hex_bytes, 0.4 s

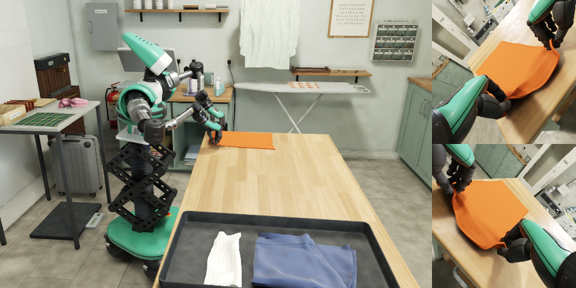R -7 703 1829, 4 100 0, 98 -4 20, 0, tips 15 37 125, 22 50 126, 2 50 127, -13 47 122, -28 49 109. L 10 703 2021, 5 100 -2, -90 5 43, 0, tips 19 -43 123, 16 -59 126, 5 -53 125, -13 -49 121, -28 -51 109. Base. Camera 879, 0 37 93, 100 0 0

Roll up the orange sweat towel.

84772A80F80D7FF815FFF80080080080080080080080080080080080080080080084E8DE8037DB80D808FFF800800800800800800800800800800800800800800800800800800
